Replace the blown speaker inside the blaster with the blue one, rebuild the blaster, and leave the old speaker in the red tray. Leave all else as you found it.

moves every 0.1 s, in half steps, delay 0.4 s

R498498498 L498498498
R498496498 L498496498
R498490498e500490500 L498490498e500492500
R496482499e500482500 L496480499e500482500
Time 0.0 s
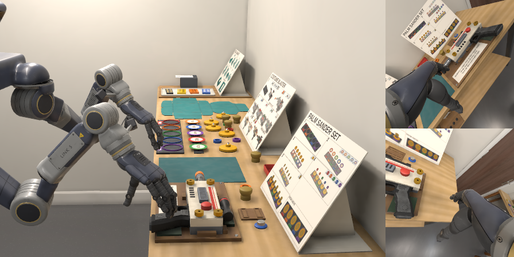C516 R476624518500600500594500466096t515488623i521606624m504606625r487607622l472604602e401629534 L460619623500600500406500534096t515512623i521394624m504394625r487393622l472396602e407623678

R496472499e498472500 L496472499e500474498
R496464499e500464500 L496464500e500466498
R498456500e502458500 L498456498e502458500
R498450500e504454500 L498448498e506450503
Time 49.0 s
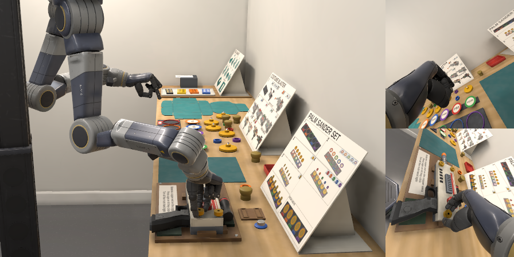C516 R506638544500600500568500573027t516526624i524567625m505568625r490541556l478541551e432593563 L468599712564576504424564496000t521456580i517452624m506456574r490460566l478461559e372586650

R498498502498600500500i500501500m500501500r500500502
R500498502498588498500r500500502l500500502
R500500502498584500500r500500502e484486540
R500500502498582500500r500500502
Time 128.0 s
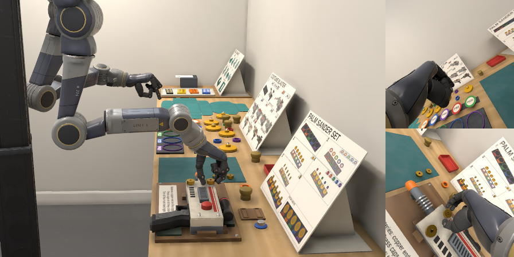C516 R515639599499600500597501524031t515524624i524570625m506570625r490541565l478540558e416593571 L469600712564576503424564496000t521456580i517452624m506456574r490460566l478461559e373587651

R500500500500592500500t500504500i500495500m500495500l500499501
R500500498500604500500
R500500498498612500500t500504500i500495500m500494500
R500498500498616502500t500504500i500496500m500496500
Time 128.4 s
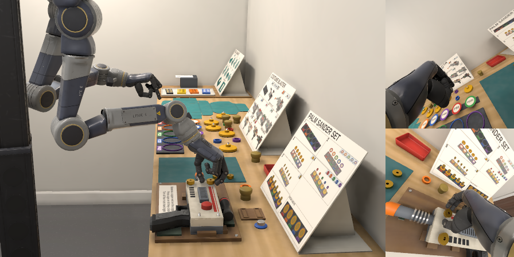C516 R515639599499600501596501472031t515524624i524570625m506570626r490540566l479540559e422593569 L469600712564576503424564496000t521456580i517452624m506456574r490460566l478461559e373587651

R498496500500574502500i500497500
R496498500500480502500t500501500i500499500
R496500498500410502500t501508498i499496499m500495498r500500499l500501499
R494498498500388502500t501515495i499492497m500491496r500500497l501500497
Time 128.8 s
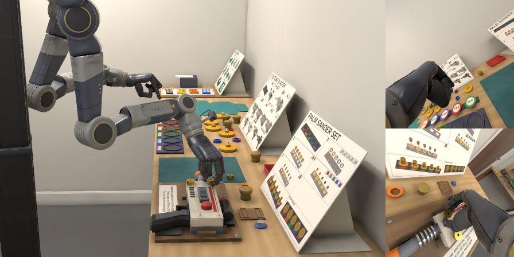C516 R516639599501600500548500412022t515528624i524565626m506564626r490540566l479539560e445591573 L469599712564577503424564496000t521456580i517452624m506456574r490460566l478461559e373587651

R496498500500390500500t502522492i498489496m500488494
R498498500500400498500t500520493r500500497l501501497
R500498500500410498500t500521493i498488496m499488495r500500497l501501497
R500498500500416500500r500500497
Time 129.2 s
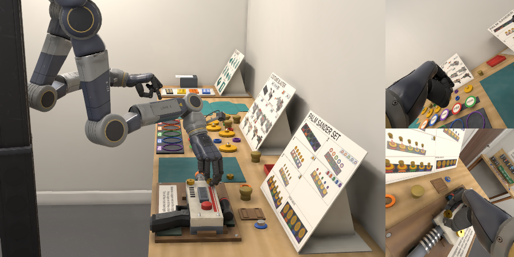C516 R515639599499600500574501432017t516530624i523562625m506562625r490540565l479539559e433593569 L469599712564576503424565496000t521456580i517452624m506456574r490460566l478461559e372587650

R500496500502420500500r500500497l500500498
R498496500502422498500t500521493r500500497l500500498
R498496498500422498500t500519494i499490497m500490496l500500498
R500498498500418498500t499518494i499491497m500491496r500501498l500501498
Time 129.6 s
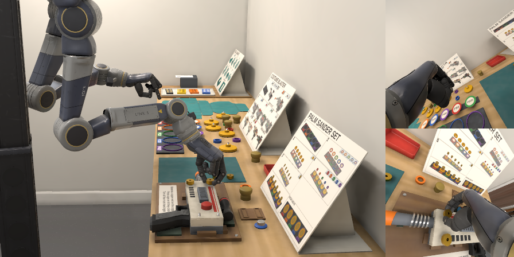C516 R515639599499600499600501496016t516531624i523561625m506561625r490540561l479540555e417593570 L469600712564577503424564496000t521456580i517452624m506456574r490460566l478461559e373587651

R500498500500416498500t499516495
R498498500500406500500t499514496i498493498m501493497r500501499l500501499
R498498500500392502500t499512496r499501499l500501499
R498498500502382502500i499494498m501494497e612492476
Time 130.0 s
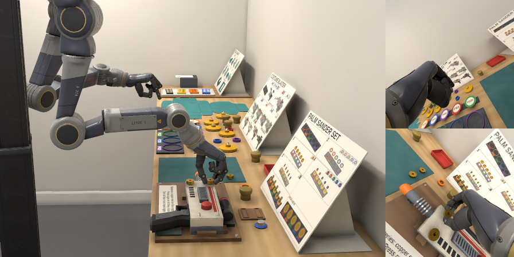C516 R515639599499600499589501546015t516531624i524561625m505561625r491540558l479540553e419593571 L469600712564577503424564496000t521456580i517452624m506456574r490460566l478461559e373587651

R498498498502380500500t499511497m500494498r499501499
R498498498500380500500t499513497i499496499r500501499
R498496500498380502500t499514496i498494498m499493497r500502499
R498496498500410502500t500515496
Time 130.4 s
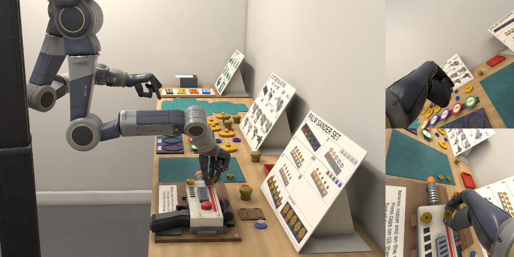C516 R516639599500600500523500597017t515529624i524560625m506561625r490541557l478542551e437593569 L469599712564576503424564496000t521456580i517452624m506456574r490460566l478461559e373587651

R498498498500460502500t499514496
Rt499513496
R496496500498498500500
hold
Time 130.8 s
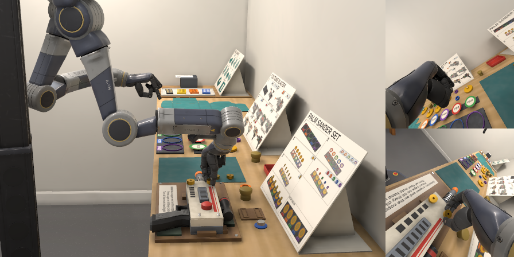C516 R516639599500600501446500584016t515530624i524561625m506561625r490543556l478542551e460586565 L469600712564577503424564496000t521456580i517452624m506456574r490460566l478461559e372587651

Rt499512496i499494498
R498498500500532500500t500506498i500497499m500497499
R498498500500580500500t500499500i500501500m500501500
R496498500500610500500t500498500i500502500m500502500
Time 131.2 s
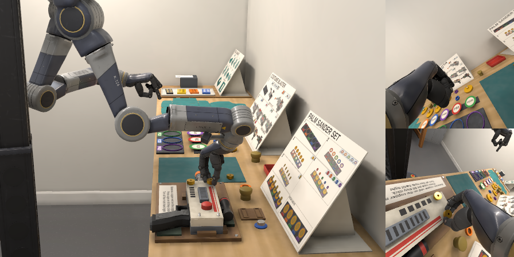C516 R516638599500600500442500581016t515530624i523561625m506561625r490543556l478542551e461586565 L469599712564576503424564496000t521456580i517452624m506456574r490460566l478461559e372587650

R496498500500618500500t500497500i499503500m500503500
R498500500498618500500t501497500i500504500m500504500
R498502500498618500500t501496500i500506500m500506500r500499502l500499502
R498500500500610500500t500497500r500497504l501497503
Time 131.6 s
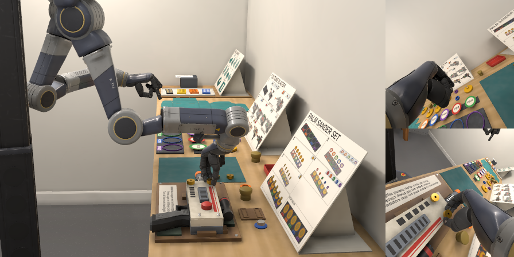C516 R516638599500600500489500599020t514528624i524563625m506563625r490543556l478542551e447591566 L469599712564576503424564496000t521456580i517452624m506456574r490460566l478461559e372587650

R498498500500594498500r500498506l501498505
R498500500498586498500m501501500r500499504l500499503
R498502500498582498500i500501500l500500502
R496500502500578500500r500500502l500500502
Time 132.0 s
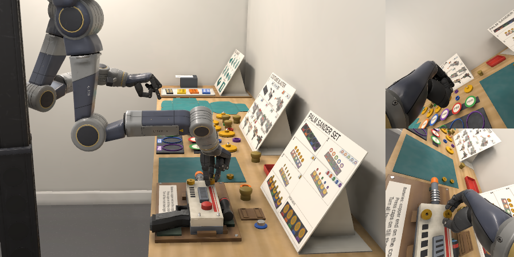C516 R516639599499600500562501579028t515525624i524567625m506568625r490542557l478541552e424593571 L469600712564576503424564496000t521456580i517452624m506456574r490460566l478461559e373587651

R496500504500576500500r500500502
R498500502498578500500r500500502
R500500500498582500500r500500502l500500502
R500500500500586498500t500502500i500497500m500496500r500500503
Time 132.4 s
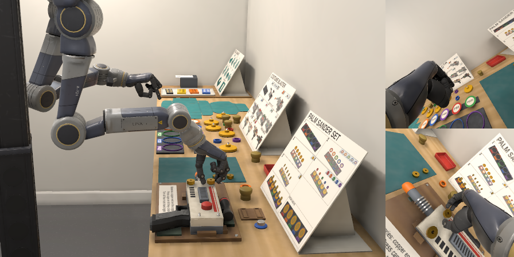C516 R516638599499600500597501525031t515524624i524570625m506569625r490541562l478539556e416593570 L469600712564577503424564496000t521456580i517452624m506456574r490460566l478461559e373587651

R500500500500596500500t500504500i500496500m500495500
R500500498500606502500i500496500m500495500l501500501
R500498498500614500500t500503500i500496500m500496500
R498498500500612502500t500503500i500496500e616476536
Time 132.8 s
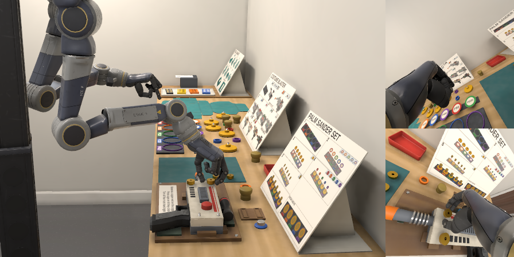C516 R515638599500600500594500466031t515524624i524570625m507569625r490541564l478539558e424593569 L469600712564576503424564496000t521456580i517452624m506456574r490460566l478461559e373587651

R496498500498540502500t500503500
R496498500500444502500t500503500
R494500498502396502500t500501500m500497499
R494498498500386502500t501508498i499496499m499494498r500500498l500500498
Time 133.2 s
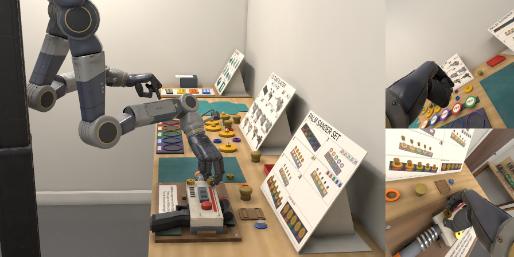C516 R516639599501600500531500405022t515528624i524564625m507564626r490541566l479539560e447591573 L469600712564577503424564496000t521456580i517452624m506456574r490460566l478461559e373587651

R496498500498394500500t501516495i499492497m499491496r500500497
R498500502500408498500t501518494i498490497m499491496l501500497
R500500502502416500500t501517494i498488496m500491496r500500497
R500498502502418500500t501517495r500500497l501501497
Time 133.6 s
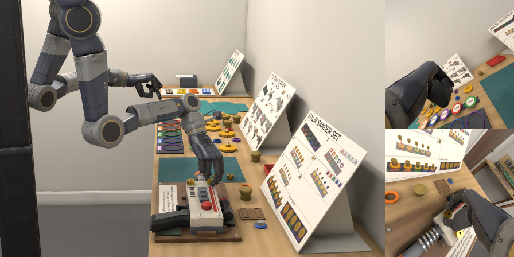C516 R515638599499600500579501439019t516530624i524564626m506563625r490541566l479539559e430593569 L468599712564576503424565496000t521456580i517452624m506456574r490460566l478461559e372587650

R498498502500420498500
R498498502500422498500m500492497r500500497l500500498
R498498500502422498500i499489497r500500497l500500498
R498498500502418498500
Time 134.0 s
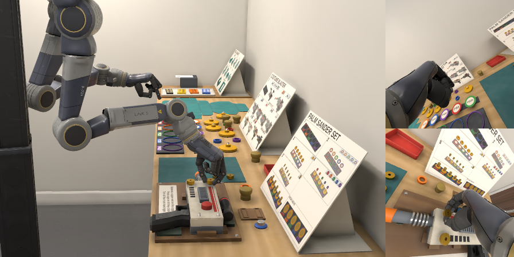C516 R516638599498600500600502500016t515531624i523563625m506561625r490540562l479539556e417593570 L469600712564577503424564496000t521456580i517452624m506456574r490460566l478461559e373587651

R496500502500414500500r500501497l500501498
R496500502500402500500t503516495l500501498
R496500502500388500500t502510497i499493498m500495498
R496498502500382500500t502509497r499501498l500501499
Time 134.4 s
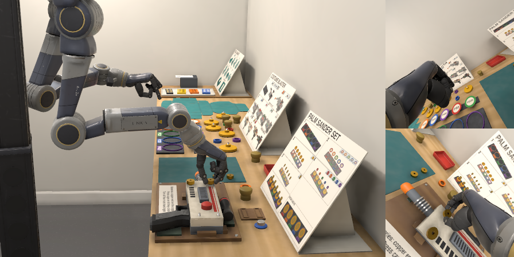C516 R516638598500600500587500550016t515531624i523563625m506561625r490540559l479540554e420593571 L469599712564576503424564496000t521456580i517452624m506456574r490460566l478461559e373587651

R496498500502380500500t502508498i499495499m500497499r500501499
R496498500502380500500t501504499i500498499m500499499e618468472
R498498500500392500500t499500500i500501500m500501500r500499501l500499501
R498498498500472500500t499499500i500502500m500502500r500499501
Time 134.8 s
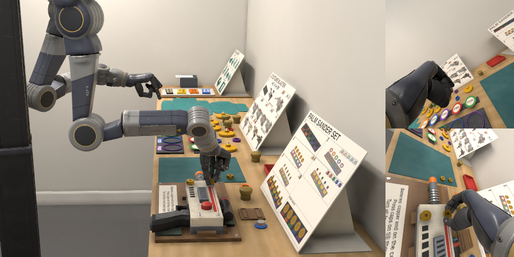C516 R516638599500600499527501596016t515530624i524563625m506560625r490541557l479541551e439592568 L469599712564576503424564496000t521456580i517452624m506456574r490460566l478461559e373587651

R496498498500564500500t499497500i500503500m500503500
R496500498500610500500t500496500i500504500m500504500
R496498498500620500500t500494500i500505500m500507500r500500503l501499502
R498498498500622500500r500499504l501498503
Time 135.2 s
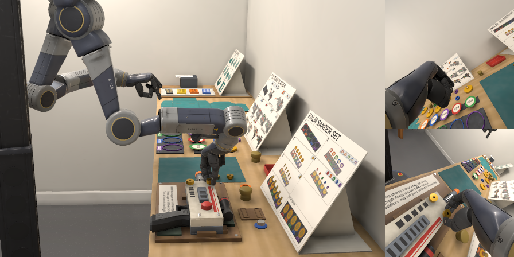C516 R516638599500600500451500587019t515529624i524564626m507561625r490541557l478541551e457587564 L469600712564577503424564496000t521456580i517452624m506456574r490460566l478461559e372587650

R500498500500620500500t500498500r500498504l501499505
R502498500498608498500t501500500r500500505
R502498500498594498500l500500502
R500496500500586496500r500501503l500500502
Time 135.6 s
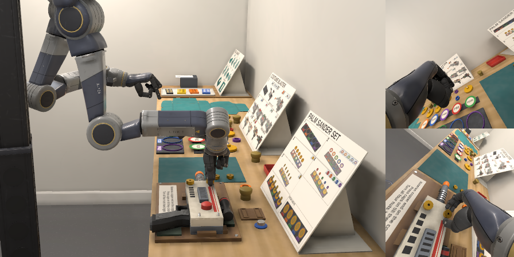C516 R515638599499600500528500596029t514524624i524569626m507567625r490541559l479540553e433593569 L468599712564576503424564496000t521456580i517452624m506456574r490460566l478461559e372587650

R498496498500582496500l500500502
R498498500500578498500r500500502
R500498502500578498500
R500498500500580500500l500500501
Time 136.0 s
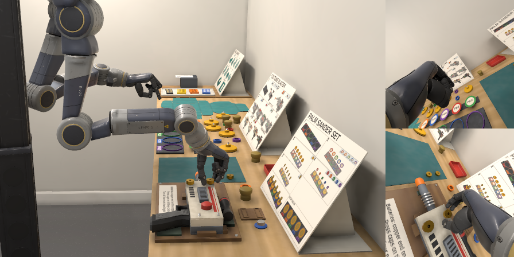C516 R515639599499600500590501543031t515523624i524570626m507569625r490540564l479539557e418593571 L469600712564577503424564496000t521456580i517452624m506456574r490460566l478461559e373587651

R500496500500584498500
R500498500498588498500t500504501i500494500m500496501
R500498500498600500500
R500498498500610500500t500504500i500494500m500495500
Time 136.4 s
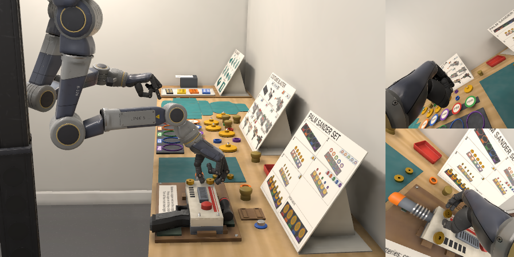C516 R515639599499600500600501492031t515523624i524570626m507569625r490540566l479539559e418593570 L469599712564576503424564496000t521456580i517452624m506456574r490460566l478461559e373587651

R500498498500616500500t500506500i500496500m500495500
R498498500500596502500t500507498i500497499m500497499r500500499l500500499
R498496502500510502500t501513497i499494498m499495498r500500497l500500498
R498498500502426502500t503519494i498491497m499492496l501500497
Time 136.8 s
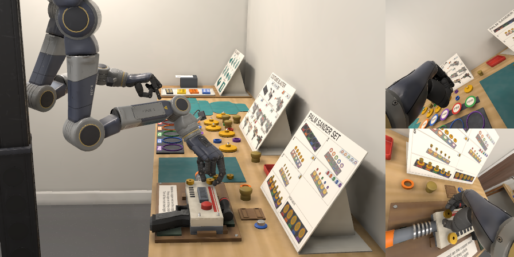C516 R516638599500600500570500429024t515526625i524565626m507566626r490540566l479539560e437593570 L469599712564576503424564496000t521456580i517452624m506456574r490460566l478461559e373587651

R496498498502390502500r500500497
R496498498500388500500t502519494i499489497m500492497r500500497l501501497
R498498500500398498500t500518494
R500498500500410500500r500500497l500500498
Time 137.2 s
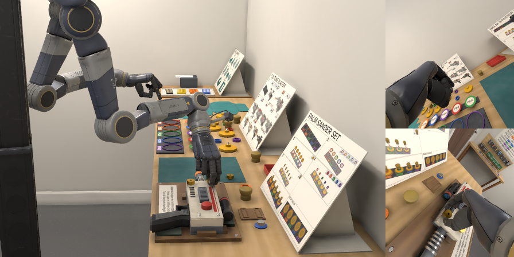C516 R516638599500600500543500410018t514530624i524563625m506563625r490540565l478539558e441592571 L469600713564577503424564496000t521456580i517452624m506456574r490460566l478461559e372587650

R500498500500418500500r499500497l500500498
R500498500502422498500t499516495i498491497m500494498l500500498
R498498498502422498500t499514496i498492497m500495498r500501497l500501498
R498498498500422498500t499512497i498493498l500501498
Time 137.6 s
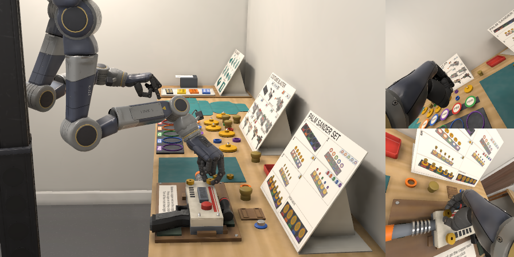C516 R515638599499600500597501475016t516531624i525562625m506561625r491540561l479540555e420593569 L469599712564576503424564496000t521456580i517452624m506456574r490460566l478461559e373587651

R498498498500420498500t499510497i498494498m500496498r500501498
R498498498500416500500t499509497i498495498r500501499l500501499
R500498500500410500500t498508498i499495499m501498499r499501499l500501499
R500498500500398500500i499494498m501497499
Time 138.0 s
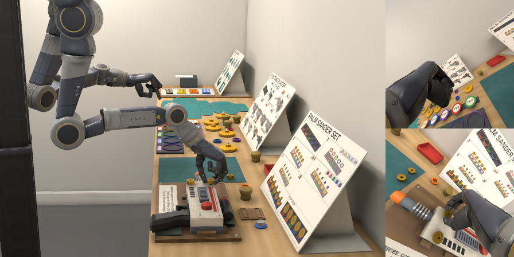C516 R515638599499600500596501526016t515531624i525562625m506562625r490541558l479540553e417593571 L469600712564576503424564496000t521456580i517452624m506456574r490460566l478461559e373587651

R498498500500386500500t499513496i499492497m500495498r499501499e606496476
R498498500500380502500t500515495m500495498
R498498498500380502500i499494498
R498498500500380502500i498493498r500501500
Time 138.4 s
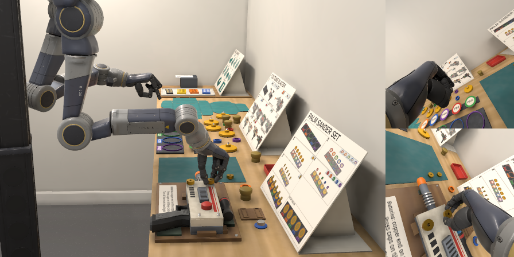C516 R516638599500600499561500579017t515530624i524562625m506562625r490542557l478542551e429593570 L469600712564576503424564496000t521456580i517452624m506456574r490460566l478461559e373587651

R498496500500394502500t500518494i498491497m500494497
R498496500500438502500t499519494i498490497m500493497
hold
hold
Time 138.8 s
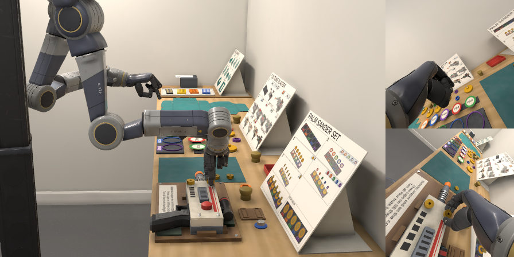C516 R516638599501600500477500597016t515530624i524562625m506561625r489542556l478542551e453589564 L469599712564576503424564496000t521456580i517452624m506456574r490460566l478461559e373587651

hold
R496498500498550500500t499512497i498494498m500496499
R498498502498598500500t500503500i500499500m500499500
R498498500500618500500t501499500i500501500m500501500
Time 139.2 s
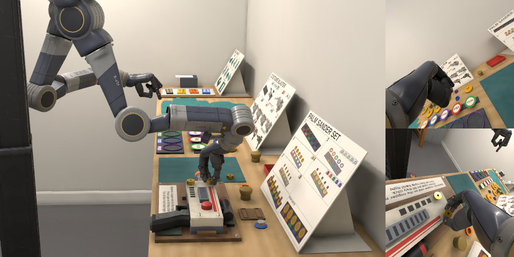C516 R516638599500600501442499582016t515531624i524561625m506561624r490543556l478542551e461586564 L469599712564576503424564496000t521456580i517452624m506456574r490460566l478461559e372587650

R498498500500620500500t501498500i500503500m500502500
R496500500500620502500t502498500i500504500m500504500
R496500500500618502500t501496500i500506500m500506500r500500501l500500501
R496500498500606500500i500505500r500498503l500498504
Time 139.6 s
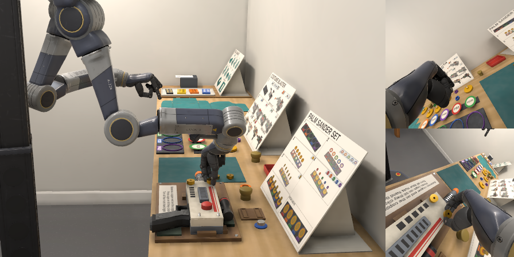C516 R516638599500600500485500599018t514529625i524562625m506562625r490543556l478542551e445591566 L469599712564577503424564496000t521456580i517452624m506456574r490460566l478461559e372587650

R496500500498592500500m500504500r500499503l500499503
R496500500498584500500r500498506l501498505
R498500500498580498500l501500503
R498502500500578500500i499501500r500500504l500500503
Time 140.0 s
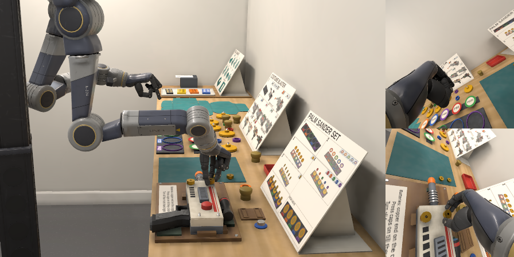C516 R516638599499600500567500574026t515526625i524567625m506567625r490543557l478542551e423593571 L469600712564577503424564496000t521456580i517452624m506456574r490460566l478461559e373587651

R498500502500576500500r500500502l500500502
R498500500498580500500r500500502
R498498500498584500500l501500501
R500498498500590500500t500506500i500496500m500496500r500499502l501499502
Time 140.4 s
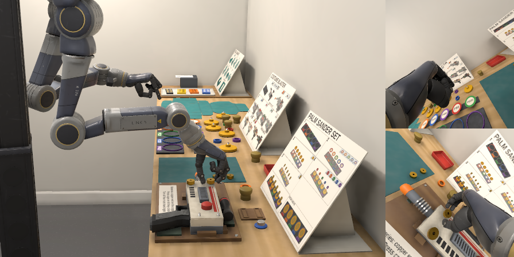C516 R516638599499600500598500520031t515524625i524569625m506570625r490541563l478540557e416593571 L469600712564577503424564496000t521456580i517452624m506456574r490460566l478461559e373587651

R500500498500600500500
R498500498498610500500i500496500m500496500r500500501
R498500498498618502500t500504500i500495500m500496500e630480526
R498498500500590502500t501502499i500499500m499500500
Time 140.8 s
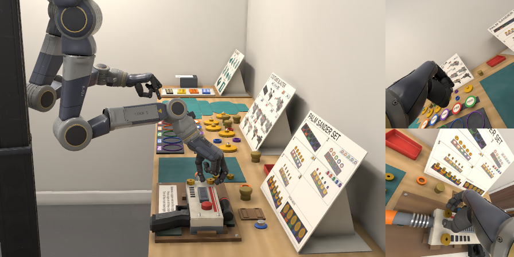C516 R516638599500600501588501452030t515524625i523569625m506569625r490540565l479540559e426593569 L469599712564576503424564496000t521456580i517452624m506456574r490460566l478461559e373587651

R498496500500500502500t501507498i500498499m500498499r500500498l500501499
R496498498500420502500t502514495i499496498m500495497r500500497l501500497
R494498496500392502500t501518494i499493497m500491496
R494498496500392500500i499494498r500500497l501500497
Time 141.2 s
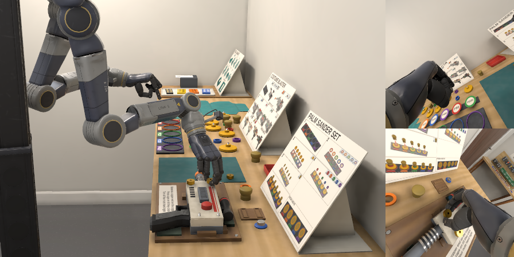C516 R516638599501600500529500404020t515529625i523564625m506565625r490540566l479539560e449591573 L469600713564577503424564496000t521456580i517452624m506456574r490460566l478461559e373587651

R498498498500402498500i499493498m500491497r500500497l501500497
R500498500500412498500t498515495
R500498498500416500500r500500497l500500498
R500498498500420498500l500500498
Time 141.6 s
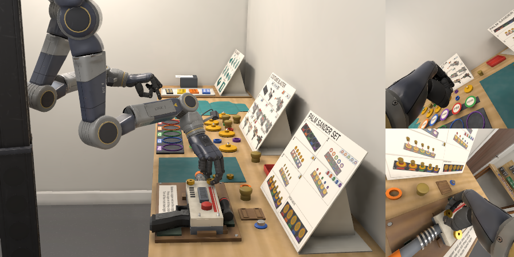C516 R515638599499600501577501436016t517533623i523563624m506564624r490540564l479539557e429593568 L469599712564576503424565496000t521456580i517452624m506456574r490460566l478461559e372587650

R500498498500424498500
R500498498500422498500t498516495r500501497l500501498
R500498498500418498500
R500498498500416500500
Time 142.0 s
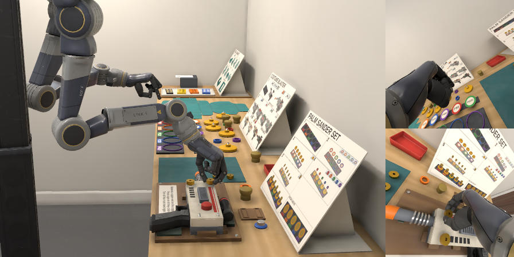C516 R515638599499600500600501505016t517533624i523562624m507564624r490540560l479539554e416593571 L469600712564577503424564496000t521456580i517452624m506456574r490460566l478461559e373587651

R500498498500412500500
R500498500502398500500i500495499m499492497r500501499l500501499
R500498500502384500500
R502498502500380500500
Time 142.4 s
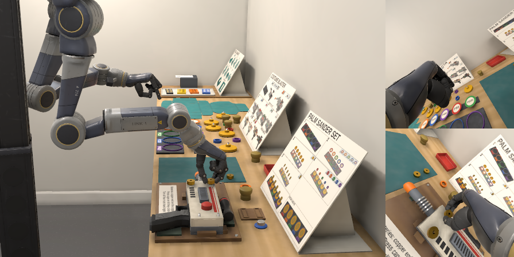C516 R515638599500600499584501554016t516532624i523562624m507564624r490541557l479540552e421593571 L469599712564576503424564496000t521456580i517452624m506456574r490460566l478461559e373587651

R502498502500380502500t498511496i500497499m500495498e622472466
R500498504500380502500t499503500i500499500m500499500
R500498500500410502500t499499500i500501500m500501500
R500498502500498502500t499498500i499503500m500503500
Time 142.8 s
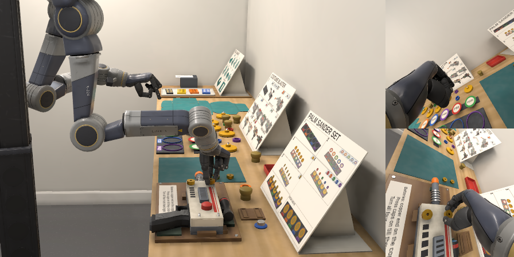C516 R515638598501600500521500598016t516531624i523561624m506563624r490541556l478541551e441592567 L469599712564576503424564496000t521456580i517452624m506456574r490460566l478461559e373587651

R498498502498580500500t498497500i499504500m500504500
R494498498498614500500t499497500i499503500m500504500
R492498498500618500500i500502500
R494500498500618500500i500500499
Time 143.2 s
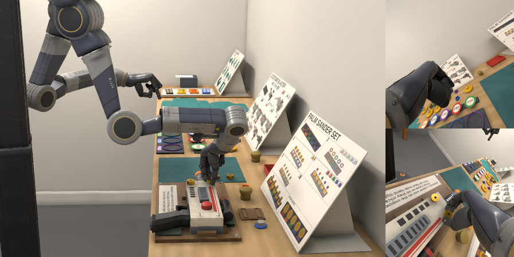C516 R516638599500600500454500589019t518529625i524563625m506563624r490542556l478541551e456588564 L469600712564577503424564496000t521456580i517452624m506456574r490460566l478461559e373587651

R498502498500616500500t499498499i500501500m500501500r500500503l500500503
R500500500500602500500t499498500i501502501m500501501r500499504l500499503
R498500502498590500500i501503501m500502501
R496500502498584500500r500498504l501498503
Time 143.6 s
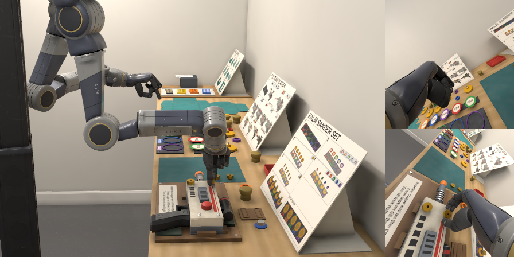C516 R515638599500600500545500589026t516526625i523566624m506568624r490542556l478541551e431593569 L468599712564576503424564496000t521456580i517452624m506456574r490460566l478461559e372587650

R496500500500580500500i500502500l501498503
R498500500500576500500r500499503l501499503
R498500502498576500500r500500502
R498500502498580500500r500500502l500500502
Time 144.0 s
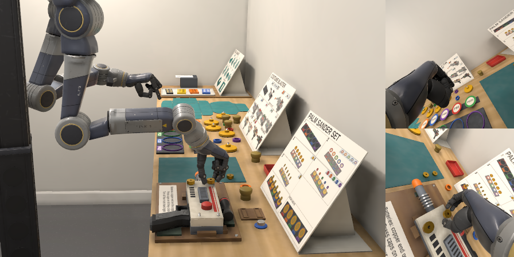C516 R516638599499600500593501538030t515524625i524568625m506569625r490540561l478540554e417593571 L469600712564577503424564496000t521456580i517452624m506456574r490460566l478461559e373587651

R500500500498582498500
R500500500500586500500t500506500i500496500m500495500r500501502l500500502
R500500500500598500500
R500500498500608500500i500496500m500495500
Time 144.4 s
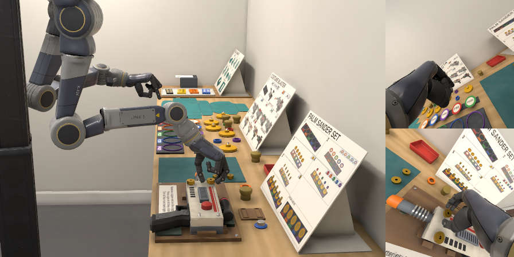C516 R515638599499600500599501488031t515524625i524570625m506570625r491539564l479539557e419593570 L469599712564576503424564496000t521456580i517452624m506456574r490460566l478461559e373587651

R500498498500614502500t500504500i500496500m500496500
R498496500500588502500t500501499i500501500m500499499e596478528
R498496500498500502500t501507498i500499500m500498499r499500499l500501499
R496500498500420504500t501513496i499496499m500494497r500500497l500500498
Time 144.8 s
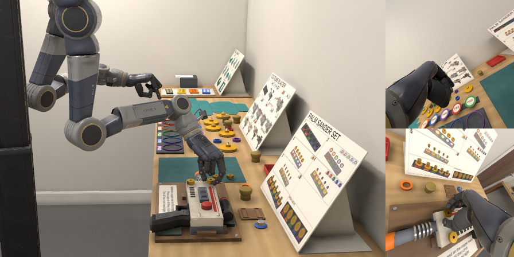C516 R516638599501600500568500427023t515528625i524566625m506566625r491540566l479539559e438593570 L469599712564576503424564496000t521456580i517452624m506456574r490460566l478461559e373587651

R492500498500392502500t501518495i499492498m500491497l501500497
R494498496500392500500t500517495m500491497r500500497l501501497
R496498498500400500500t498516495i499494498r500500497l501501497
R500498498500410498500t498517495i499492498m499489496
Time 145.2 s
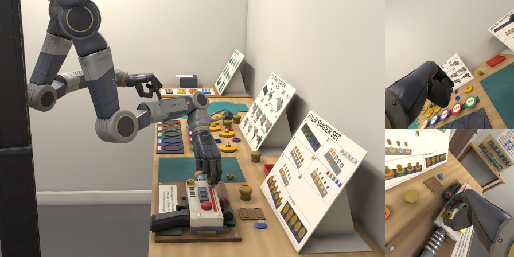C516 R516638599500600500545500411019t516530624i524565625m506564625r490540565l479539559e442592570 L469600713564577503424564496000t521456580i517452624m506456574r490460566l478461559e372586650

R500498498500416498500r500500497l500500498
R500498498500418498500t498517494i499493498r500500497l500500498
R500498498500420498500
R500498496502420498500t498515495i499495499m501491497r500501497l500501498
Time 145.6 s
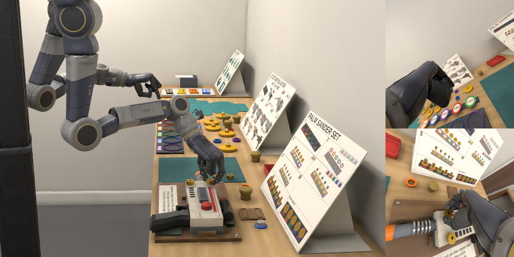C516 R515638599499600500594501467016t517533624i523563625m506564625r490540562l479540555e420593570 L468599712564576503424564496000t521456580i517452624m506456574r490460566l478461559e373587651

R500498496502418498500t498513496i500496499m501492497
R502498498502416500500
R502500500500410500500t497511497i500497499m500494498r499501499l500501499
R500500500502396500500t497509497i499498499
